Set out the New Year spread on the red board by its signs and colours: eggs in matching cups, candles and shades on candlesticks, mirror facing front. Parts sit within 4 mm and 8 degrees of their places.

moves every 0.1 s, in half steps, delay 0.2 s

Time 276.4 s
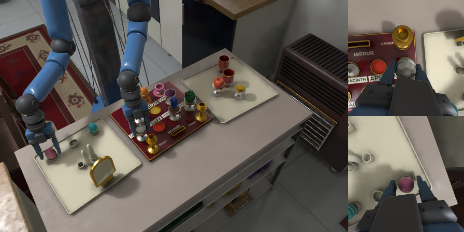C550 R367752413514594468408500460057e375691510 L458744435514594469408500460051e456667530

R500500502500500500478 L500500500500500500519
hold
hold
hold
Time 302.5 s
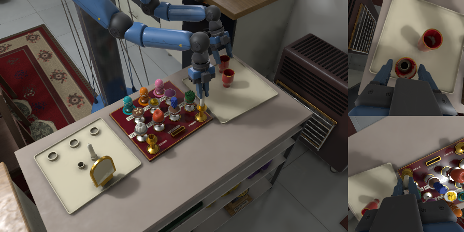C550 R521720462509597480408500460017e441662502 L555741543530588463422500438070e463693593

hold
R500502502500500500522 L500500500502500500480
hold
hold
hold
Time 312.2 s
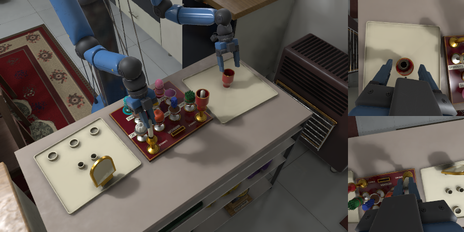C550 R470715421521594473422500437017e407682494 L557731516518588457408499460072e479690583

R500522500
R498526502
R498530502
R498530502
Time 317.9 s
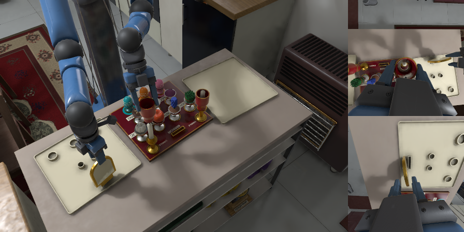C550 R427718387500600500423500564032e400663463 L470691421519588457408501460055e460660524

hold
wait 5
R500498502 L500498502
hold
hold
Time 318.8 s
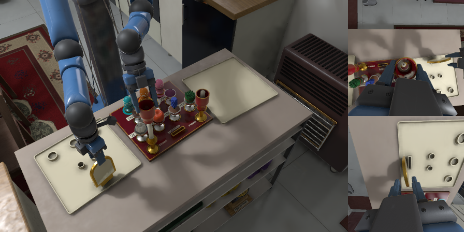C550 R427718387500600500424500565032e400663463 L470691421519588457408500460055e460660523

R500502500500502500500 L502510500
R500508500 L504524500
R500512500500502500500 L504542500
R500518500500502502500 L502554500
R500524500 L500560500500502500500
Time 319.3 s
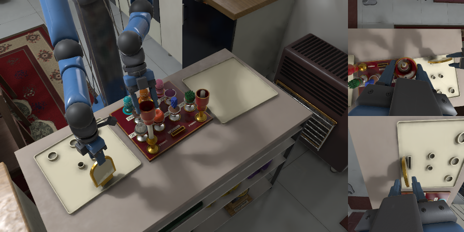C550 R427719387500600500424500566032e400663463 L470694421519588457408500460055e460660524

R500528500 L500560500
R500530500 L500556502
R500530500 L500552502
R500524500 L498540500
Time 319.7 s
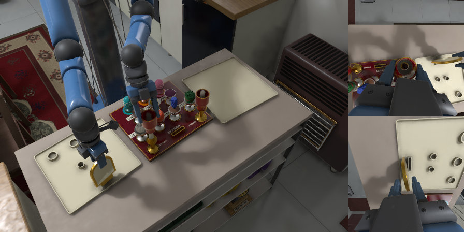C550 R427724387499600500425500566032e400663463 L470707421519588457408500460055e461662525

R500520500 L498528500
R500516500 L500522502
R500512500 L500520502
R500508500 L500518500
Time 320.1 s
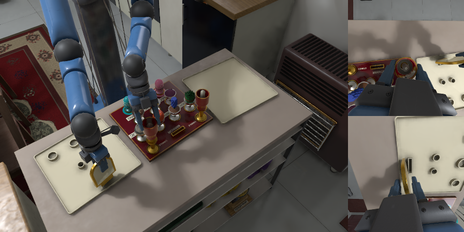C550 R427730387499600500425499566032e401662462 L470716420519588457408500460055e461662526

R500506502 L500514500
L500506502
L500502502
R500500500
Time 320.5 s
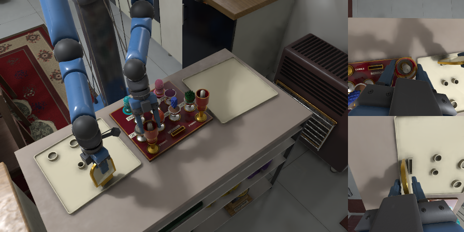C550 R427733387499600500425500566032e401662462 L470721420519588457408500461055e461662526

R500500500500502500475 L500502500500500500516
hold
hold
hold
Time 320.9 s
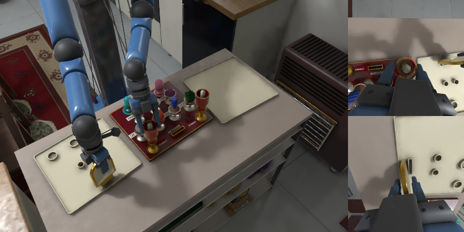C550 R427733387499600500425500566032e401662462 L470721421519588457408500460055e461662526

hold
hold
hold
hold
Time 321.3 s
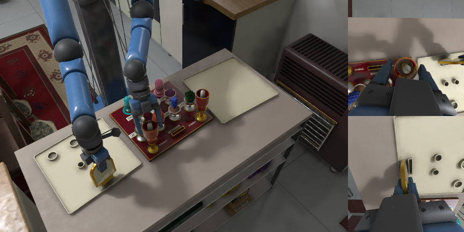C550 R427733387499600500426500567014e401662462 L470721421519588457408500461071e461662526

R498486500 L500494502
R500470500500498500500 L500488502
R502446500 L500480502
R506428502498496500500 L500474502
R518434504496484502500 L500468502
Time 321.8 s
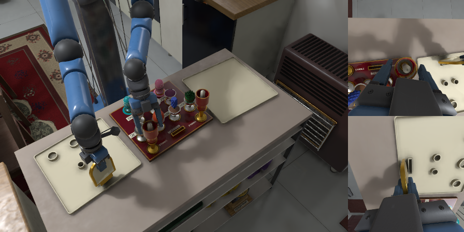C550 R427731387499600500425500567014e400662462 L470720421519588457408500461071e461663526

R530450509496472504500 L502460504
R536464509494466506500 L512456514500498500500
R538472507492466506500 L521458526
R538476509492466504500 L527468539502498500500
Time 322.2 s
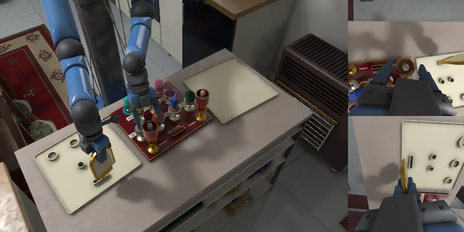C550 R430717388498600498418500557014e402663464 L470713421519588457408500461071e461663526

R538474511492464502500 L533480545502496500500
R538474511492464502500 L537488547
R538474509492466502500 L537492549502496502500
R538474509492466502500 L537494549502496502500
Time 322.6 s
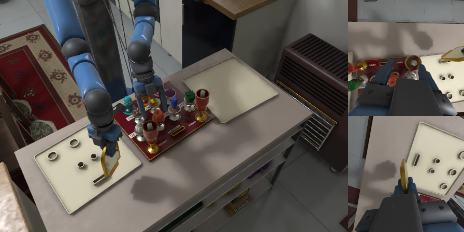C550 R439711390497600491405500532014e406664467 L476706429520588458409500458071e463669532

R538476511492464502500 L537496549500496500500
R536476513494464500500 L537496549500496500500
R536474513494466500500 L537496549502496500500
R536474513494466500500 L537496549502496500500
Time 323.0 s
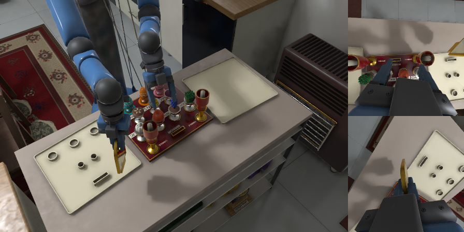C550 R447706392499599484400500505014e410665469 L485704439520589459410500456071e466675540

R536476515494464500500 L535496549502496500500
R538474517496464498500 L537496549
R536474517496466498500 L537496549500496500500
R536474517496466498500 L537496549
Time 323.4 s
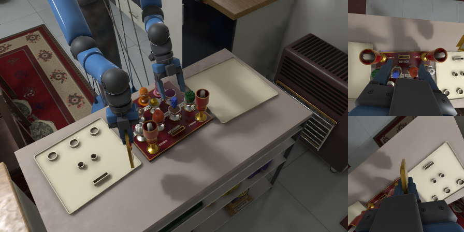C550 R456701395504598480402500478014e412666472 L493703450521589460412500453071e469680548

R534476521498464500500 L537496549502496500500
R534474521498464500500 L537496549
R534474521498464498500 L537496549502496500500
R532476523498464498500 L537496549
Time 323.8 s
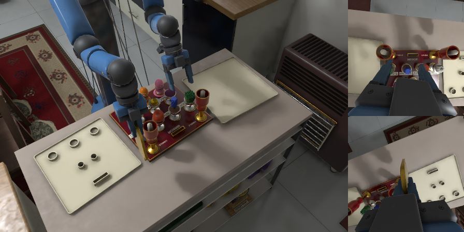C550 R463696399511597480412500452014e415665473 L501703461522590461413500451071e471683555

R530478525500466500500 L537496549500496500500
R530482525500466500500 L535496549500496500500
R529486527500464500500 L535496549502496500500
R527488529500464502500 L537496549502496500500
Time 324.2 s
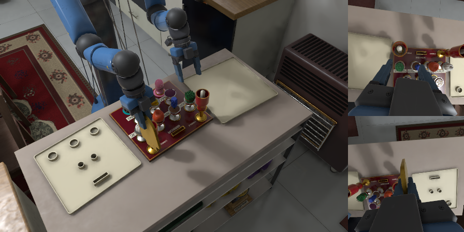C550 R471691404516597483429500430014e417664473 L510702472522590462414500449071e473686561

R527490529502464502500 L537496549502496500500
R525494530502464502500 L537496549500496500500
R523496530502466502500 L537496549500496500500
R523498530502466502500 L537496549502496500500
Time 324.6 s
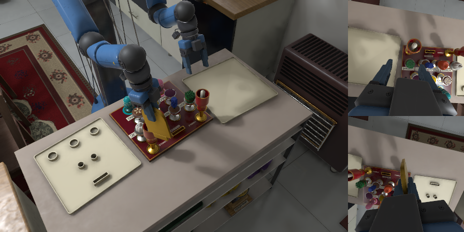C550 R477689410520597489451500413014e420663474 L518701483523590464416500446071e474688567

R523498530500464504500 L535496549502496502500
R523502532500464506500 L535496549
R521504534502466506500 L537494549502496500500
R519506534500466506500 L537496549
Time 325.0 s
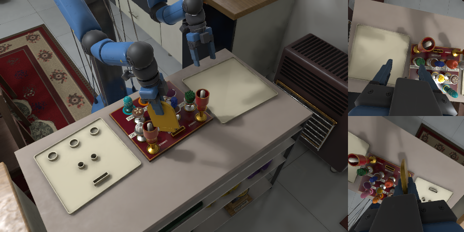C550 R483689416519598495477500403014e423662475 L526700494523591465417499444071e475689572

R517506534500464506500 L537496549500496500500
R517506534500464506500 L537496549500496500500
R517510534500466508500 L537496549502496500500
R517530534498466508500 L535498547502496500500
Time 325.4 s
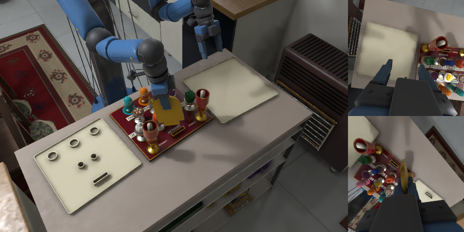C550 R487691424515599501504500400014e426661477 L534700505524591466419499442071e477690576

R517552534498466508500 L535502545500496500500
R517570534498466508500 L531504543500496498500
R515578532496466508500 L527506537
R515578532496466506500 L519510528502498500500
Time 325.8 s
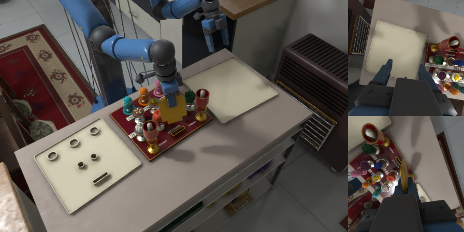C550 R491698432508600503531500405014e429662481 L542700515524591467420499440071e478690579

R513572530496468506500 L514510520
R512558524498476504500 L510508514500498500500
R508540518498484504500 L508506510
R504524510498490502500 L504504506
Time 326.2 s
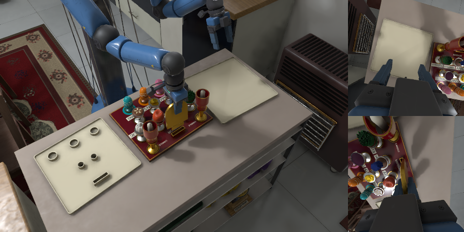C550 R495716439502600501555500416014e430664486 L547701522525591468421500439071e478690581

R502512506498494500500 L502502502
L500500502
hold
hold
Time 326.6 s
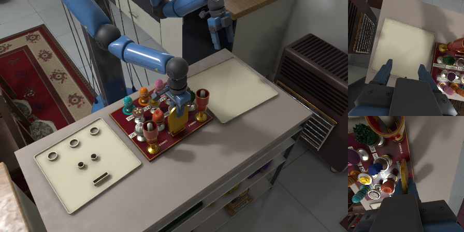C550 R496723441500600500562500422014e431665488 L548703523525591468421500438071e478690582

hold
L500500500
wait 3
R500500502
R498504502500498500500
R498508504
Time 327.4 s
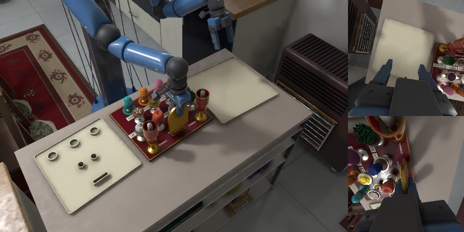C550 R496723441500600500562500422014e431665488 L548703523525591468422500438071e478690582

R498510504
R498510504
R498508502
R500508500
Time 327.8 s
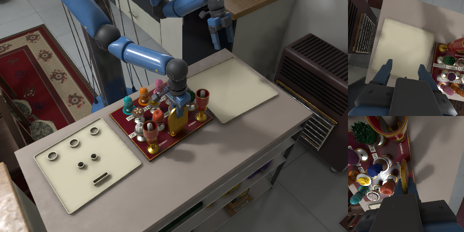C550 R496725442500600500563500422014e430665489 L548703523525591468422500438071e478690582

R500508500
R500508500
R498508500
R498508500
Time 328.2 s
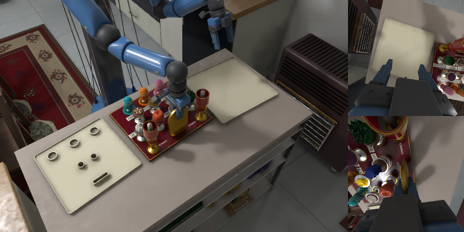C550 R496727442500600500563500422014e430666489 L548703523525591468422500438071e478690582

R500508502
R500508502
R500508500
R500508500
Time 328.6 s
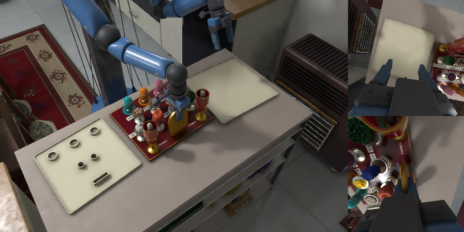C550 R496730442500600500563500422014e430666489 L548703523525591468422500438071e478690582

R500508500500500502500
hold
hold
hold
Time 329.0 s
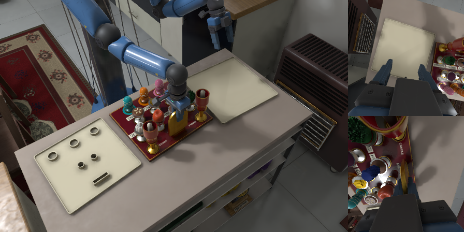C550 R496730442500600500563500422014e431665488 L548703524526591468422500438071e478690582

R498504502
R498502502500500500518
hold
hold
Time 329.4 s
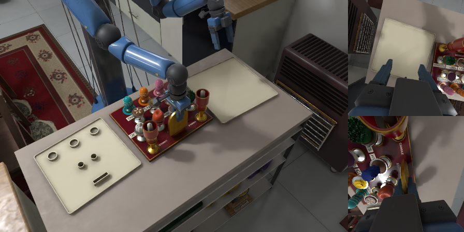C550 R496730442500600500563500422014e431665488 L548703524526591468422500438071e478690582

hold
R500496500
R500488500
R500476500
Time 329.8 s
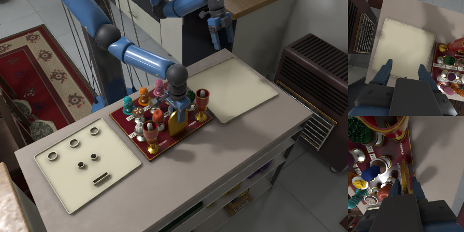C550 R496731442500600500563501422032e431665488 L548703523525591468422500438071e478690582

R500458500
R498442498
R496426492
R492416484
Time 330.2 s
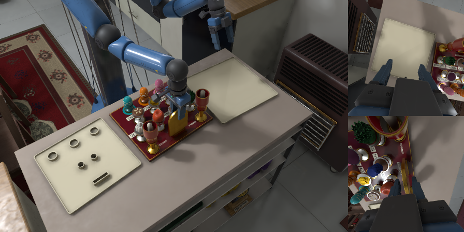C550 R496723442500600500563500422032e431665488 L548703523526591468422500438071e478690582

R486420476
R485432468
R485456468
R487476472
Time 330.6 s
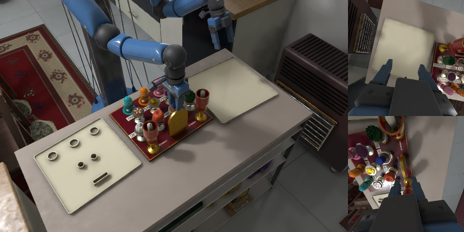C550 R493706438500600500563500422032e431663486 L548703523525591468422500438071e478690582

R490492482
R496498490
R498500496
R498498498
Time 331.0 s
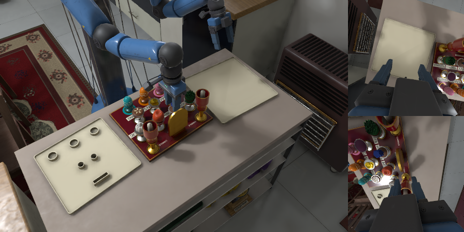C550 R491702432500600501563501422032e431660482 L548703523526591468422500438071e478690582

hold
hold
R500500500
hold
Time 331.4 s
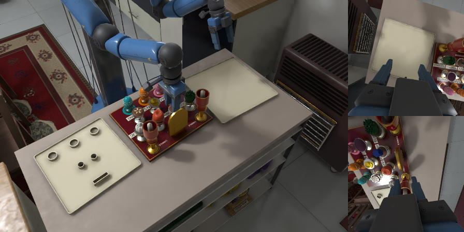C550 R491701432500600500563501422032e431660482 L548703523525591468422500438071e478690582

hold
hold
hold
hold
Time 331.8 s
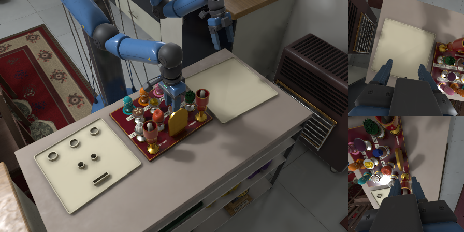C550 R491701432500600500563501422032e431660482 L548703523525591468422500438071e478690582

done
